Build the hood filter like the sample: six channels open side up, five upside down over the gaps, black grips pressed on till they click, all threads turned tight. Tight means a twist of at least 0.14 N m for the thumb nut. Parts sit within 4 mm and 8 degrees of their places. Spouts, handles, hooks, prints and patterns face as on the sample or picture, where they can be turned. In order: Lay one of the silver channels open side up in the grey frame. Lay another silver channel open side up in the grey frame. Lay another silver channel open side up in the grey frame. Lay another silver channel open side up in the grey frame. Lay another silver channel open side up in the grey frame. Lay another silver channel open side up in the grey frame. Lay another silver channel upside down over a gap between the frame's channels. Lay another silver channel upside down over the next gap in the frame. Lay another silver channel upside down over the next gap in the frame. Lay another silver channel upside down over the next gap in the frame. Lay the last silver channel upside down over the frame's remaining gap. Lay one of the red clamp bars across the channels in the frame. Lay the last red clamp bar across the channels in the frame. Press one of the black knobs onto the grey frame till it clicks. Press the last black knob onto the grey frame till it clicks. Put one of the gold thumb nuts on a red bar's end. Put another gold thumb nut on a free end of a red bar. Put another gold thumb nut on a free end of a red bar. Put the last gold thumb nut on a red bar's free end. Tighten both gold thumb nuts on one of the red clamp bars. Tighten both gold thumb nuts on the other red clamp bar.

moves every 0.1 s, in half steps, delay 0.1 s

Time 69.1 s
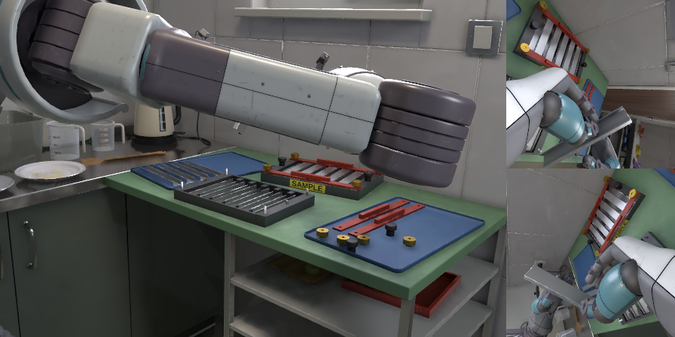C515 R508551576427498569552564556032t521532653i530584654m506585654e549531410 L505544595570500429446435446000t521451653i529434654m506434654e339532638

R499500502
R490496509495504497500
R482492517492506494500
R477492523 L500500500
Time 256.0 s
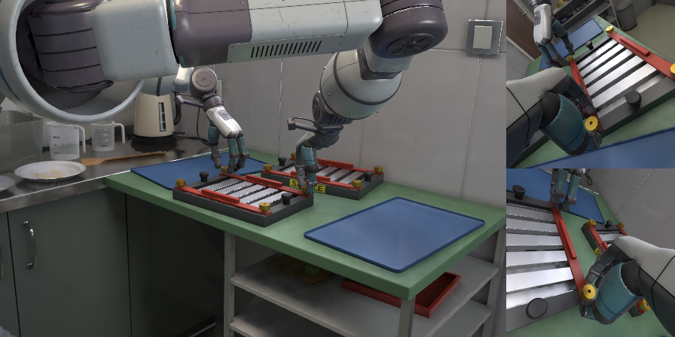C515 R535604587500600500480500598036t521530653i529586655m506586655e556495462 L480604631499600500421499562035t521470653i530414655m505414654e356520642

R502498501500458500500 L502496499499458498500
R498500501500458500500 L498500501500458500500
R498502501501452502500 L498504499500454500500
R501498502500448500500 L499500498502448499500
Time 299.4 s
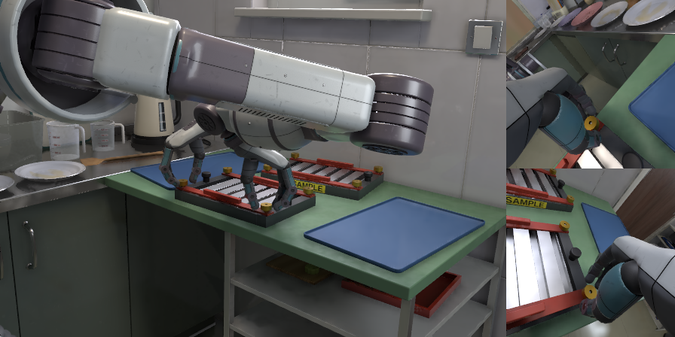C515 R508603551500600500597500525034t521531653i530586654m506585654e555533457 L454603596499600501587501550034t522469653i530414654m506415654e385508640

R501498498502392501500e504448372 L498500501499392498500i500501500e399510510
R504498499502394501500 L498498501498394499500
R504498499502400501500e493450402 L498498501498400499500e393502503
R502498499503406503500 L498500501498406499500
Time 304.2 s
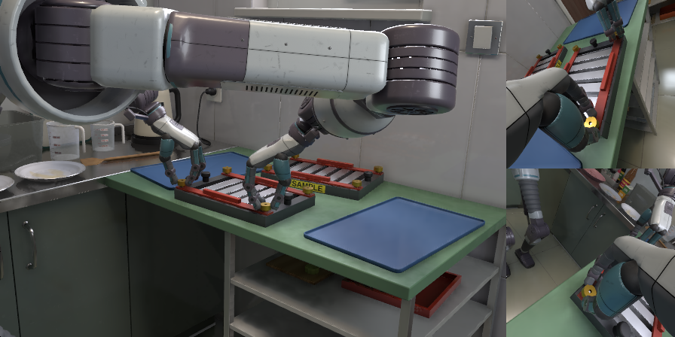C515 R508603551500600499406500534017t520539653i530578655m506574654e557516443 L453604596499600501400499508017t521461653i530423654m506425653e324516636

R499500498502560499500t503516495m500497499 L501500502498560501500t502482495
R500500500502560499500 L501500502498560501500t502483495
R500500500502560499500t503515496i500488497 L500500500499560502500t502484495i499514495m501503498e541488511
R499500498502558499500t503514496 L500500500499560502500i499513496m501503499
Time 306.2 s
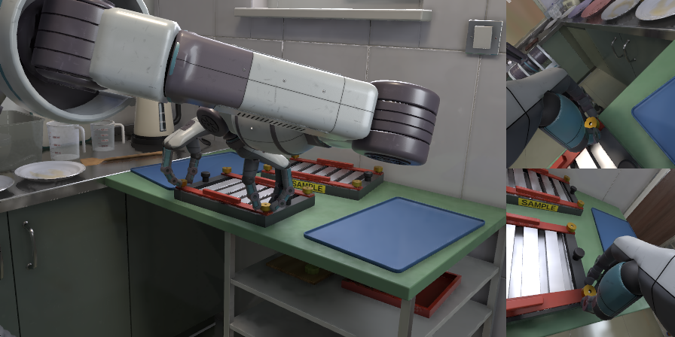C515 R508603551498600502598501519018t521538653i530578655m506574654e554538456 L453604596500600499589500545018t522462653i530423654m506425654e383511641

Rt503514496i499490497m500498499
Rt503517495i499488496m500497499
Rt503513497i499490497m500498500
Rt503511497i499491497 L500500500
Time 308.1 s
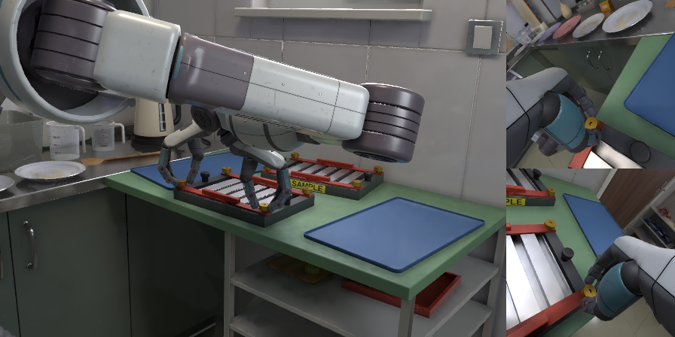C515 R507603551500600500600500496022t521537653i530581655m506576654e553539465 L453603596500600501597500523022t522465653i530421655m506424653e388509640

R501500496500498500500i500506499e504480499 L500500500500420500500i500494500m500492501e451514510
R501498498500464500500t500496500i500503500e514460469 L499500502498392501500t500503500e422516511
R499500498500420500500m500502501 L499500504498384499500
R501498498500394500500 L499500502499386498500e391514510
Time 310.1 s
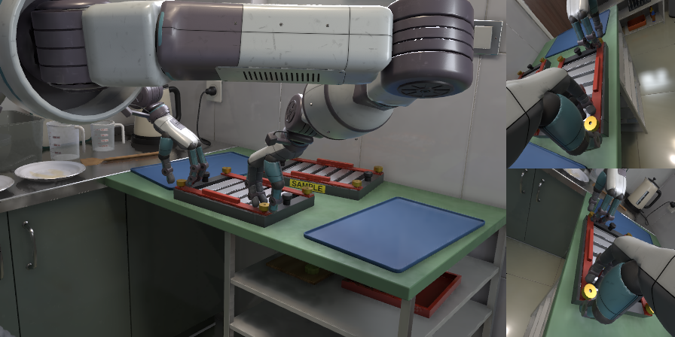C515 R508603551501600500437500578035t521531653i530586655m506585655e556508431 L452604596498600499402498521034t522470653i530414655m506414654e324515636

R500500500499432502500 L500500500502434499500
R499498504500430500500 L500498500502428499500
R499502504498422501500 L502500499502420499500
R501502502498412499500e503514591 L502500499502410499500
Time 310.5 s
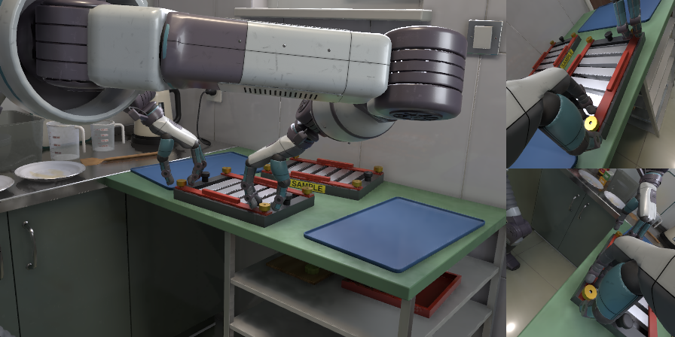C515 R508603551500600501409499542035t521531653i530586655m506585655e557517438 L452604595499600499403499476034t522470653i530414655m506414654e324523635

R501500502498402499500 L502500499504422499500
R499500502498392499500e495500616 L502500499504454499500
R499500502498406499500
R499500502498446499500
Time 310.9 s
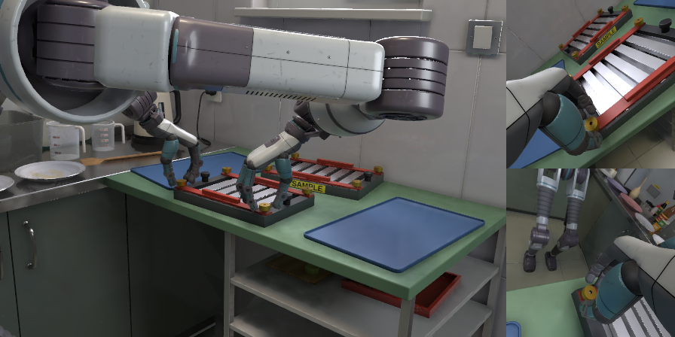C515 R508603551499600501403499477035t521531653i530586655m506585655e557520457 L453604595500600499426500433034t522470653i530414655m506414654e334531637

R500500500
hold
hold
hold
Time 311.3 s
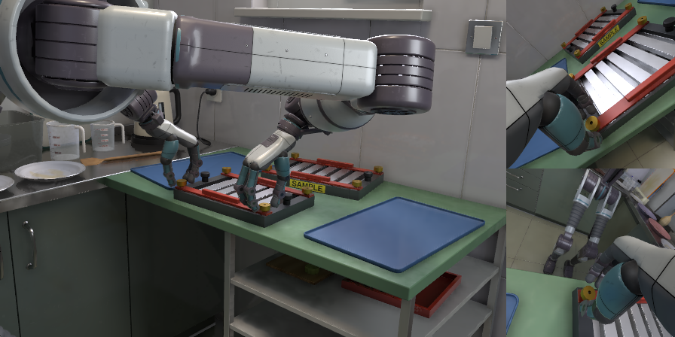C515 R507603551499600500411499455035t521531653i530586655m506585655e556520464 L452604595500600500426500432034t522470653i530414655m506414654e334531637

hold
R499500502 L499500502
R501500502
hold
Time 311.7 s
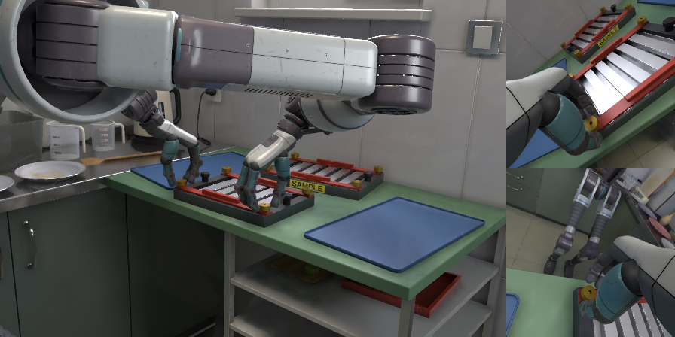C515 R507603551499600500411500455035t521531653i530586655m506585655e556519464 L452604596500600500426500432034t522470653i530414655m506414654e334531637

L500502500
hold
hold
Rt500501500i500497500m500498500 Lt500499500i500501500m500501500
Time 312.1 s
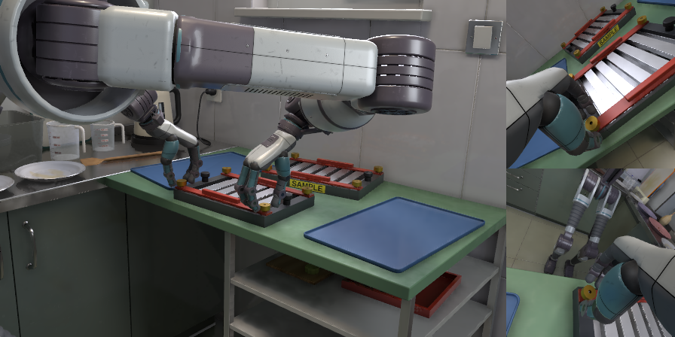C515 R508603551499600500411500455035t521531653i530586655m506585655e556520464 L452604596500600500426500432034t522470653i530414655m506414654e334531637

R498500501t500505500i500494500m500495500 L502500499t500495500i500505500m500505500
Ri500494500m500494500 Li500508500
Ri500494500m500494500 Li500505500m500505500
Rt500504500i500495500m500495500 Lt500496500i500505500m500505500
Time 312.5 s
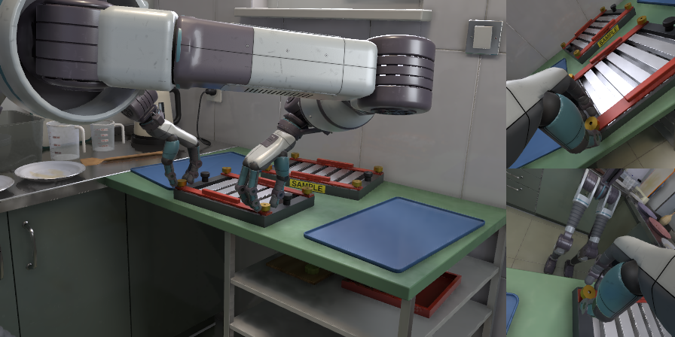C515 R507603551499600500411500455025t521535653i530580655m506580655e556520465 L453604596500600500426500432025t522465653i530420655m506419654e334531637

Ri500498499 Li500504500m500505500
Rt500504499i500495498m500498499 Lt500501500i500501500m500501500
R501502502500506500500t501514496i499488496m500496498e501494498 L500500500500508500500t501490498i499507498m500502499
R501502502500538500500t503524492i499482494m500493496e505494465 L498500501501540502500t502479493i499514495m500504497e463474496
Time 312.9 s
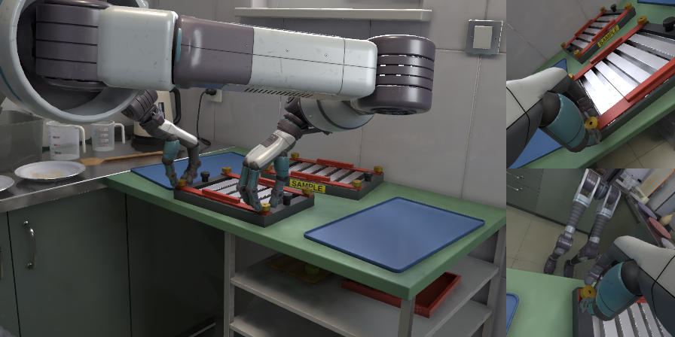C515 R507603551499600500410500456021t521536653i530578655m506576654e556520465 L453604596500600500426500433022t522465653i530421655m506423654e334531637

R502500499500576500500t503524492i499482494 L498500501499574502500t502474491i499517494m500507497
R501498498500590500500t503524492i499481494m500494498e507500405 L498498501498588501500t503475491i500518493
R501498496501582502500t504525491i499480493 L498498499498582499500t503475491i500519493m501508497
R501498498502574501500t505524492e501492421 L499498502498574499500e472460495
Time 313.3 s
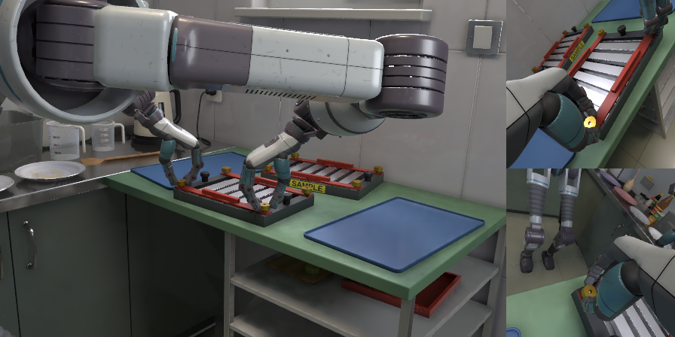C515 R507604552500600499400500502017t520538652i530577655m505573653e557519454 L452604595498600500403499474017t521461652i530423654m505424653e326525636

R502500499502570501500t505523493i499482494m501495498 L499498502498570499500t503476492i499518494m501507498
R502498499502566499500t505520494i500483495m501496499 L501498502498566499500t503477492i498517494e504462505
R499500498502562499500t504518495i500485496m501497499 L501498502498562499500t502478493i498516495m500506498
R499500498502562499500t504516495i500486496e496482447 L501498502500562500500t502480494e524470510
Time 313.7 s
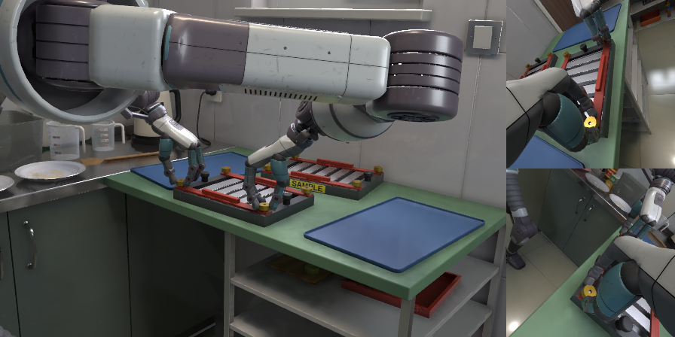C515 R508603552500600499412500547017t520538652i530578655m506573653e557517440 L452604595499600500402499521017t521461652i530423654m506424654e323518635

R501500498502562499500t504515496i499487496m500498499 L501498502500562500500t502481494i500515495m500505498
R501500498502560499500t504513496i498489496 L501498502501560502500t502482494
R501500498502560499500t504511497m500499499e496482464 L501498502499560502500t502483495i500514496e545488512
R499502498500560500500i499489497 L501498502498560501500t502484495i499513496m500504498
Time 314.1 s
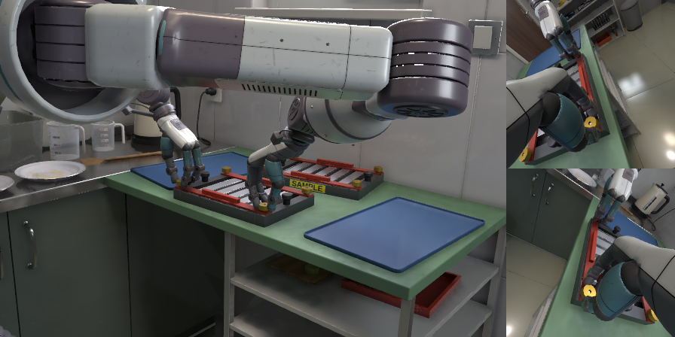C515 R508603551500600500439500579018t521538652i530578655m506574653e556514431 L452604596499600501419499559017t521461653i531423655m506424654e328514637

R499500498500560500500t503512497i500488496e494512471 L502498501498560501500
R499500496502560499500t503516496i500486496m500497499 L500498500499560502500t502485496i499512496
R499500496502560499500t503517495i499485495 L500498500501560502500e561502512
R499500498502560499500 L502498499501562502500
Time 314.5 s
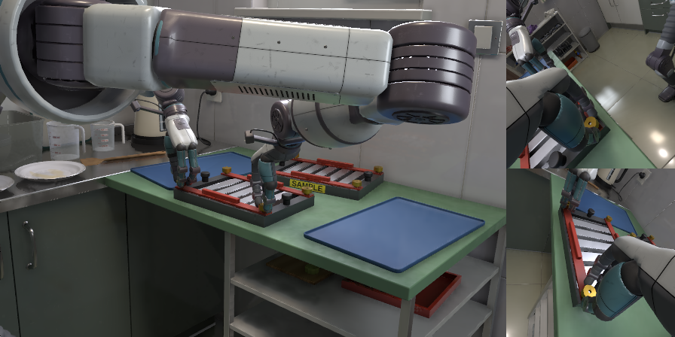C515 R507603551499600499476500597017t521538653i531578655m506573653e555515425 L452604596500600500450500587017t522461653i530423655m506424653e337515639

R500502500499566498500t503516495 L502498501501566502500
R500502500499574498500e500536515 L502498499501574502500
R498500501501582498500 L500498500501580502500
R498500501501592498500t503515496i499487496 L500498500501592502500e599496505
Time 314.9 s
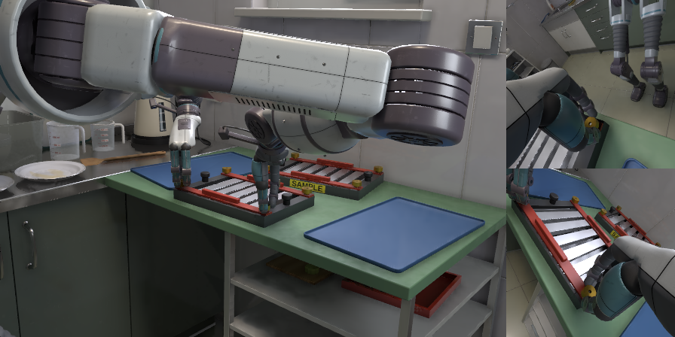C515 R507603551499600499523501597017t521538653i530577655m506573653e555522424 L452604596500600500496500600017t522462653i530423655m506424653e350516641

R498500501499604498500e505554592 L502500499501602502500
R498500501499612498500 L502498499502612501500
R499500502499614498500e494562635 L502498499502614501500e608488493
R496500501497600497500 L502498499502600501500
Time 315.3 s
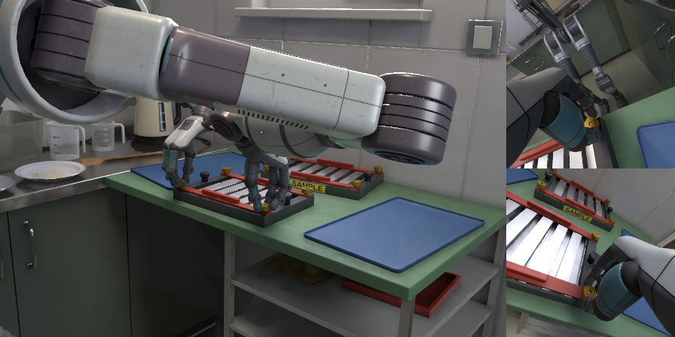C515 R507603551498600501581501558017t520538653i530577655m506573653e555532439 L452604596500600499563500578017t522462653i530423655m506425653e369516642

R496500501497582497500e485546604 L502498499503580503500
R496500501497568497500 L499498498502568501500
R496500501498558499500e490504575 L499498498504558501500e542484493
R496500501496536499500 L499498498502536501500
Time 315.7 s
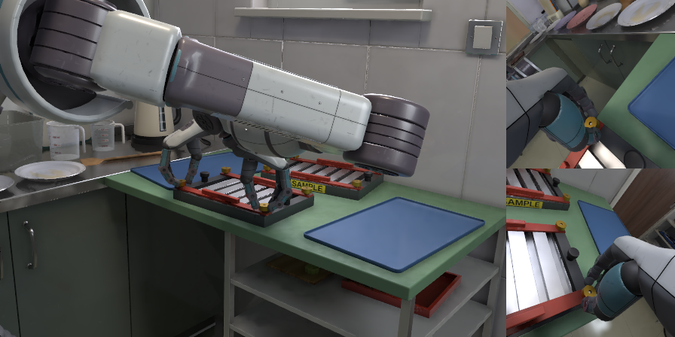C515 R507604551499600502600501506017t520538653i530577655m505573653e553542458 L452604596500600499594501533017t522462653i531423655m506425653e383514640

Re502482531
Rt505514496m501498499 L500498500502502499500
R500500500
R500500500500500500500i499488496 Lt501488497i499510497m500502500
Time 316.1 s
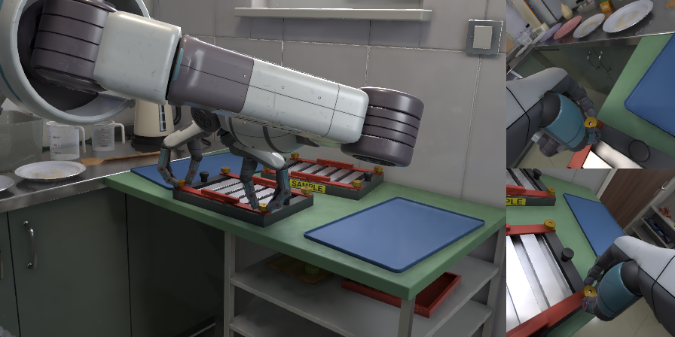C515 R507603551499600500600501496017t521538653i530578655m506573653e552540465 L452604596499600500597501523017t522462653i531423655m506425653e386513640

Rt502507499i500494499m500499500 Lt500494499i499505499m500501500
Rt499500500i501500500m499500500e502486506 Lt500499500i501500500m500500499
Ri500501500m499501500 Lt500501500i500499500m500500499
Rt499499500m500501500 Lm500499500
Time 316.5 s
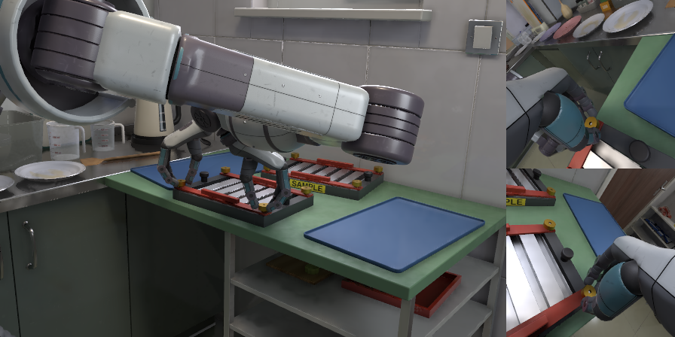C515 R507603551500600500600500496019t521537653i531579655m505574654e553539465 L452604596499600501597500523019t522463653i531421655m505424653e386513640

Ri499501500m500502500 L500500500t500501499i500500499m500499500
Rt500498500i500501500m500502500 Lt500501499i500499499m500498500
Rt500494500i500506500m500507500e501490504 L500500500500472500500t500505500i500494500m500494500
R497500497t501492500i500508499m500510500e504482505 L499500498500430500500t500506500i499492500m500493501
R497500497500472500500t501495500i500506499m500509501e511464480 L498500501500396500500m500493501e428514510
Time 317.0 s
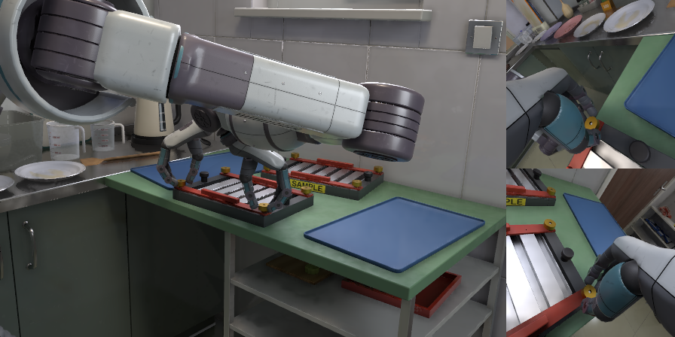C515 R507604551499600500600501496025t520534653i530581655m505577653e553538466 L452604596499600501596500528024t522465653i531419654m505421653e386513640

R498500499500430500500t501499500i500502500 L497502503499386498500i499498500
R502498499500400500500i500499500 L496500501498386499500e396512508
R503498495500392500500 L498500499498390499500
R503498495502392501500 L500498500499390498500i500501500e386502501
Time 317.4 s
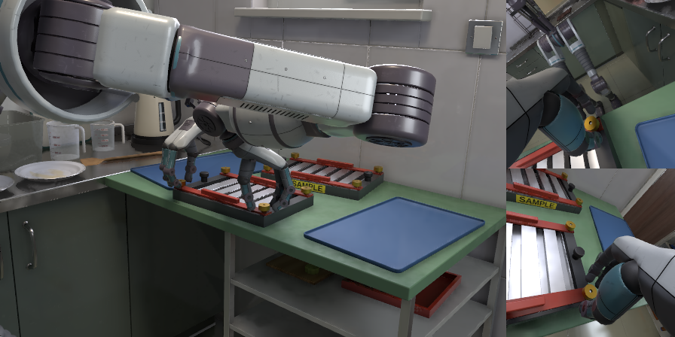C515 R506604551500600499594501534036t521530653i530587655m505586654e556530456 L452604596499600501552500585035t522470653i530413655m505415654e370516642

R503498497502390501500 L498500501499388498500
R504498499502392501500 L496500501498390499500e381494490
R504498499503400503500 L498498501497400497500
R502498499503410503500 L498500501499410496500
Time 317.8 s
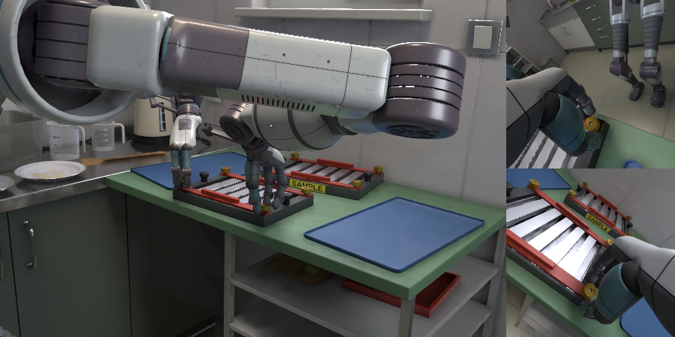C515 R507604551501600499545501589035t521530653i530586654m505586654e556521433 L452604596498600501479498598035t522470653i530414655m505415654e348516641

R504500501503422503500e498454471 L499502498499422496500e427486485
R505498503501434504500 L500500500499434496500
R503498503501442502500 L500498500499440498500
R502498501501444502500 L498500501499442498500
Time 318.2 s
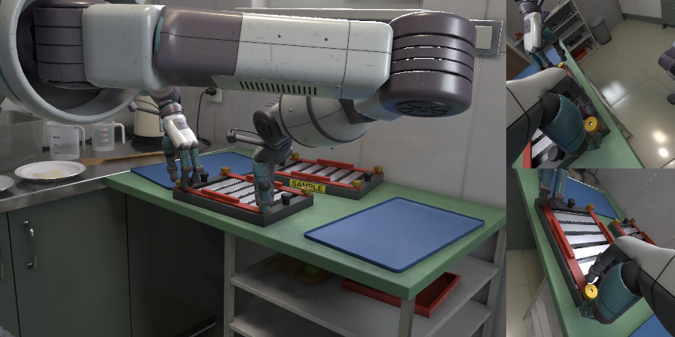C515 R507604551500600499491501600035t521530653i530586654m505586654e556511426 L452604596498600500431499572035t522470653i530414655m505414654e333513639

R502498501501444502500 L499500498501444498500
R503498503501446502500 L498500499499446498500e466510489
R503500503500448500500e504506522 L499500498499448498500e465532487
R501502502498448501500e502540514 L500502500500448500500e468546488
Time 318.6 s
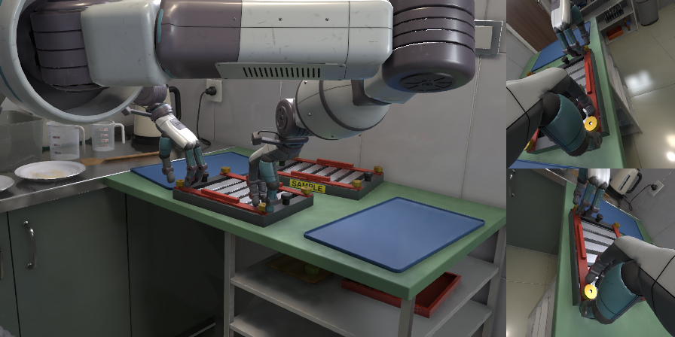C515 R507603551500600500454500589035t521530653i530586654m505586654e556504430 L452604595499600500408499540035t522470653i530414655m505414654e326513637

R500502500498444501500e501562512 L499502498502444499500e473556487
R500500500501438502500 L499500498502438499500
R501500502501436502500 L499500498502434499500
R501498504500432500500 L502498499502432499500
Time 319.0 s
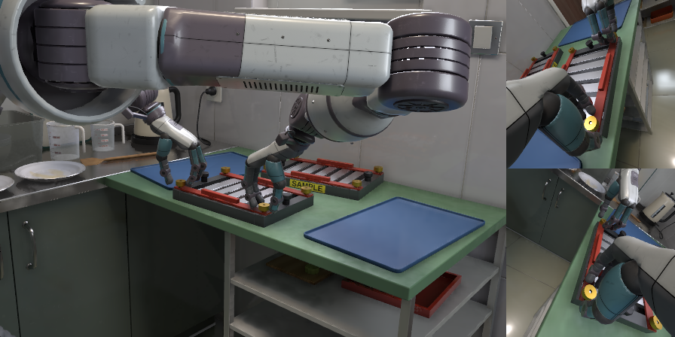C515 R507604551500600500424500565035t521530653i530586654m505586654e557513433 L451604595498600499400498502035t522470653i530414655m505414654e321522634

R501502502498422499500 L502500499502424499500
R501502502498412499500e503512591 L502502501502412499500
R499502502498402499500 L502500499504426499500
R501500504498394499500e495500616 L502500499504460499500
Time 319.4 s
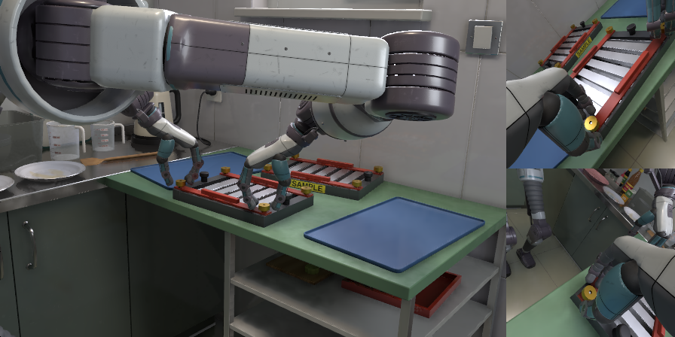C515 R507604551499600501402499517035t521530653i530586654m505586654e557518446 L452604595499600499413499451035t522470653i530414655m505414654e327530635

R499502502498412499500
R499500502498452499500 L498500501501498502500
L498500499
hold
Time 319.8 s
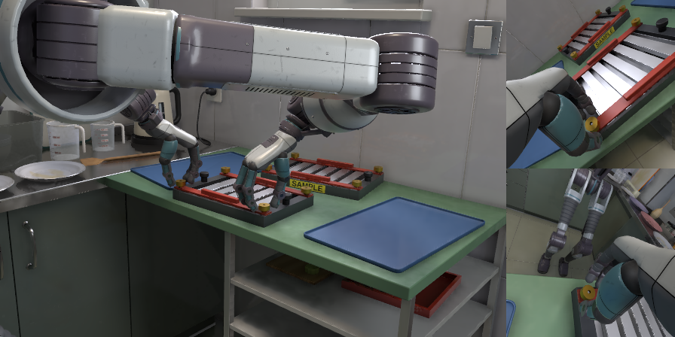C515 R507604552498600501408499462035t521530653i530586654m505586654e556519463 L452604596500600500423500436035t522470653i530414655m505414654e331533636

hold
R502500499
hold
hold
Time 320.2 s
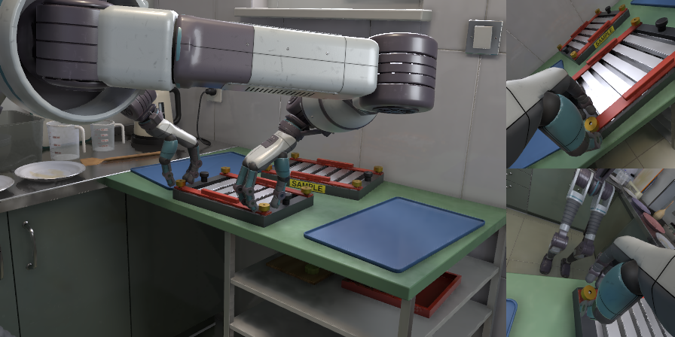C515 R507604551499600500408499461035t521530653i530586654m505586654e556519463 L452604595499600500423499436035t522470653i530414655m505414654e332533636

hold
hold
R502500499t500503500i500497500m501497500 Lt500498500i500504500m500503500
Rt500506500i500494500m501493500 L501502502t500495500i500505500m500506500
Rt500509500i500491500m500495500 Lt499491500i500505500m500504500
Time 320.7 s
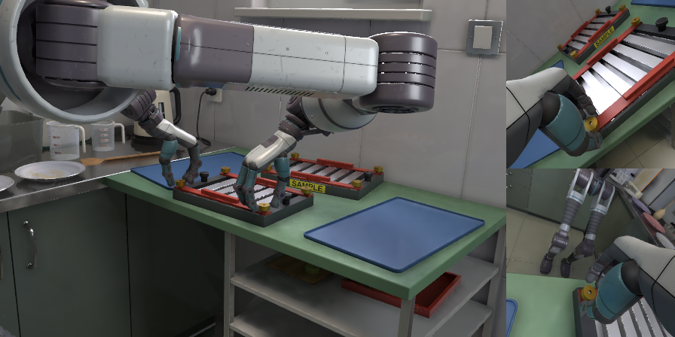C515 R507604551499600500408499461034t521531653i530585654m505585654e556519463 L452604595499600500423499436034t522470653i530415655m505415654e332533636

Rt500504500i500496500m500495500 Lt499492500i500505500m500505500
Rt500503500i500495500m500495500 Lt500498500i500505500m500505500
Rt501505498i499496498m500498499 Lt500503500i500502500
Rt502519494i499487496m500495498 Lt501489497i500508497m501502499
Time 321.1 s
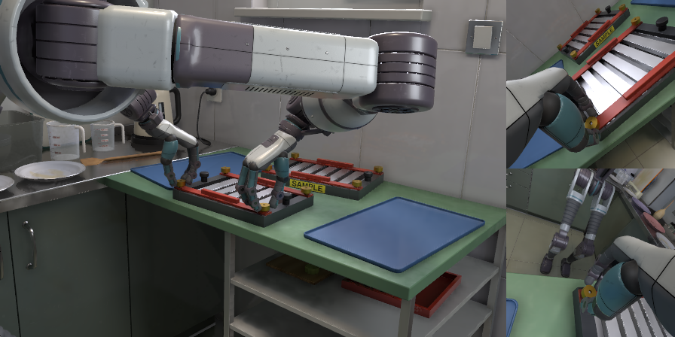C515 R507604551499600500408499461023t521536653i530579655m506578655e556519463 L452604595499600500423499436022t521463653i530420655m505421654e332533636

R500500500500506500500t504531488i499480492m500492496 L500500500500508500500t502475492i500516494m501505497
R500498500500536500500t504531488i500479492e505494465 L499500498500538500500t503474492i500517494
R500498500500570500500t504531489i499477492m501492497 L500500500500570500500t503477493m500505498
R500498500500586500500e505494413 L498498499500584500500t504476493i499517495m500506498e443454491
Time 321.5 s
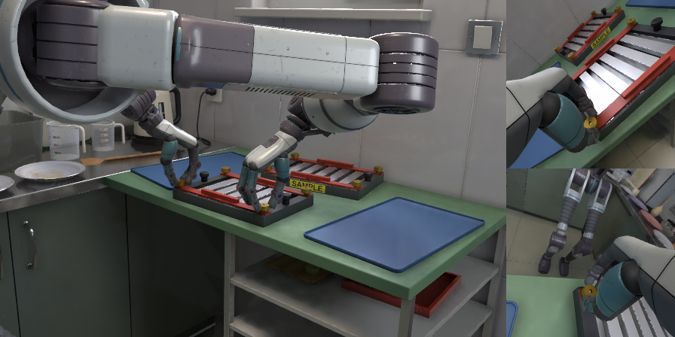C515 R507604552499600500405499470017t521540652i530578654m506575653e557518461 L452604596499600500417499443017t520461652i530423654m506424653e329532635

R502498499502580499500t504529489i498478492 L498498499499580498500t505474491i499519494
R502498499502572499500t503527490i499480493m500494497 L500500500498574499500t505472490i499520493m500508497
R500498500502568501500t503522492i500483494m500495498e498490428 L501500502498570499500t505473491
R500498500502566501500t502520493i500484495m500496498 L501500502498568501500t505476492i499519494e508464508
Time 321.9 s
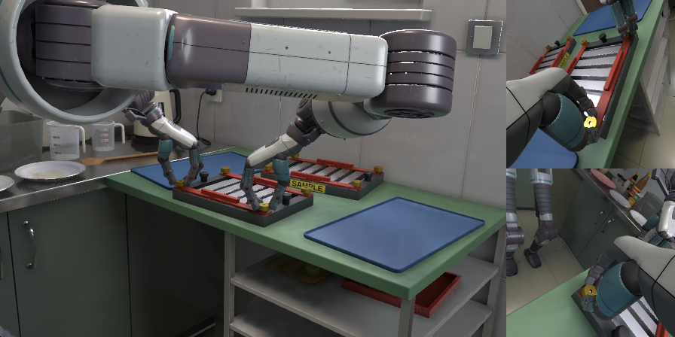C515 R507604551500600499403500525017t521540652i530578654m506575653e557517445 L452604595499600501400499495017t520461652i530422655m506424653e321524634

R500498500502564499500t502518494i500485495 L501500502498566501500t505478493i499516495m501506498
R499498498502564499500t502517495m501497499 L502500501498564501500t504480494i499515495m501505498
R499500498502562499500i499486496 L502500501498562501500t503482495i499514496m501504499e535484513
R499500498502560499500 L500500500498560501500t502484495i499513496m500503499
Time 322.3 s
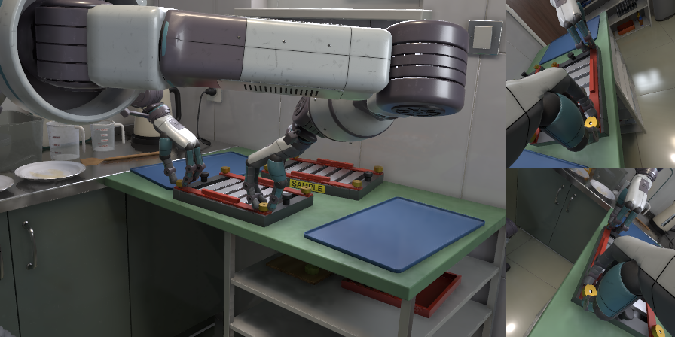C515 R507604551500600499424500565017t521540652i531578654m505576653e557514434 L452604596499600501408499540017t522461653i530422655m506425653e324519635

R501500498500558500500 L502500499498560501500t502485496i499512496
R499500498500558500500 L502500499499560502500t502486496i499511496m500503499e552498515
R499500498500558500500t504517495 L502500499501560502500
R499500498502558499500 L502500499501562502500
